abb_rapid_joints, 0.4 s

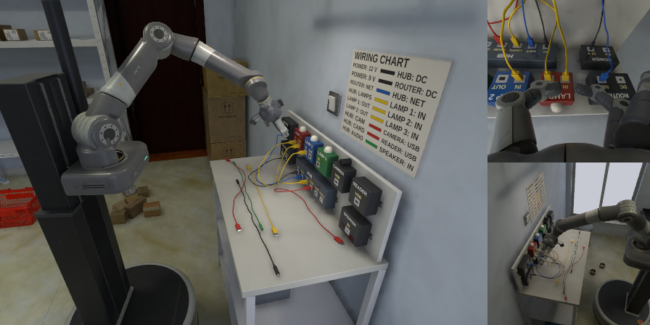R joints -56 44 -44 90 -121 -35 79, 740 314 229, 51 18 -84, -22 97 7, 22, tips 0 -24 158, 30 125 157, 0 21 160, -30 125 157. Torso joints 780. Camera 507 -860 671, 4 89 -45, 100 -4 -1
MoveAbsJ [-56.0,43.5,-43.8,89.5,-121.1,-35.1,78.6], vmax, fine, tool0;
g_MoveTo 21.8;
Set_thumb [0.0,-23.7,157.6];
Set_index [30.3,124.5,157.0];
Set_middle [0.0,21.4,160.2];
Set_ring [-30.3,124.7,156.9];
Set_torso [779.9];

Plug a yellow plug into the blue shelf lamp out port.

MoveAbsJ [-51.4,37.9,-37.7,97.0,-118.6,-29.8,70.4], vmax, fine, tool0;
g_MoveTo 25.7;
Set_thumb [0.0,-25.7,157.6];
Set_middle [0.0,23.4,160.2];
Set_ring [-30.3,124.4,157.2];
